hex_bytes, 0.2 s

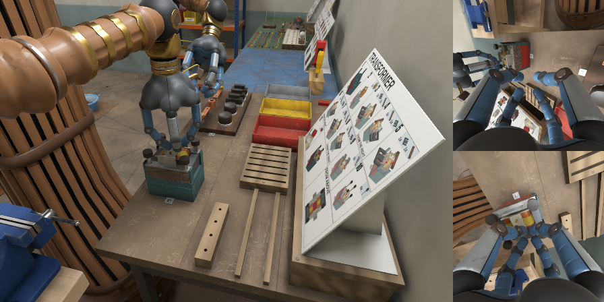R -129 371 565, 0 100 0, 19 0 -98, 16, tips 0 -18 178, 18 -3 178, 3 18 178, -18 4 179. L -86 337 818, -17 71 -68, -56 50 66, 35, tips 0 28 179, 27 0 179, 0 -28 179, -28 0 178. Base. Camera 542, 0 58 82, 100 0 0

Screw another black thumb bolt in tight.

73864B8007F9804652E6B8007F380680980C8057F38088067FC7F47FF800800800800800800D0C800800800800800800800800800800800800800800800
